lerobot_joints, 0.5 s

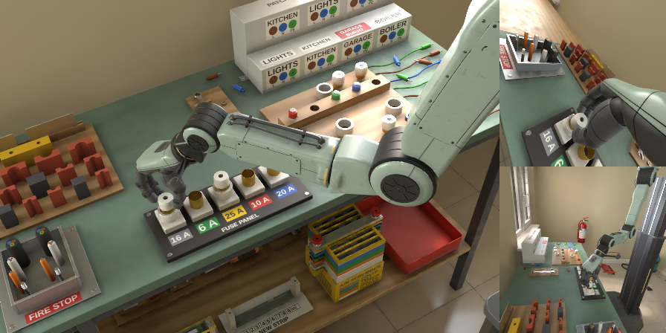R joints -40 10 83 -6 -57 10, 523 366 86, 0 0 -100, 86 51 0, 35, tips 19 29 149, 30 83 150, 8 83 150, -13 49 79. Torso joints 832. Base. Camera -283 536 975, 64 -29 -71, -47 -88 -6
{"j1.pos": -39.6, "j2.pos": 10.1, "j3.pos": 83.3, "j4.pos": -6.3, "j5.pos": -57.1, "j6.pos": 10.3, "grip.pos": 31, "thumb_x.pos": 18.9, "thumb_y.pos": 28.8, "thumb_z.pos": 148.8, "index_x.pos": 30.3, "index_y.pos": 83.3, "index_z.pos": 149.8, "middle_x.pos": 8.1, "middle_y.pos": 83.3, "middle_z.pos": 149.5, "ring_x.pos": -13.4, "ring_y.pos": 48.8, "ring_z.pos": 79.4, "t1.pos": 832.2, "forward.pos": 0.0, "left.pos": 0.0, "turn_left.pos": 0.0}

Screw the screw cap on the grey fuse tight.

{"j1.pos": -31.6, "j2.pos": 13.4, "j3.pos": 78.7, "j4.pos": 20.5, "j5.pos": -60.4, "j6.pos": -35.0, "grip.pos": 30, "thumb_x.pos": 18.5, "thumb_y.pos": 28.9, "thumb_z.pos": 148.5, "index_x.pos": 30.3, "index_y.pos": 83.4, "index_z.pos": 149.8, "middle_x.pos": 8.1, "middle_y.pos": 83.4, "middle_z.pos": 149.5, "ring_x.pos": -13.4, "ring_y.pos": 49.0, "ring_z.pos": 79.1, "t1.pos": 832.2, "forward.pos": 0.0, "left.pos": 0.0, "turn_left.pos": 0.0}
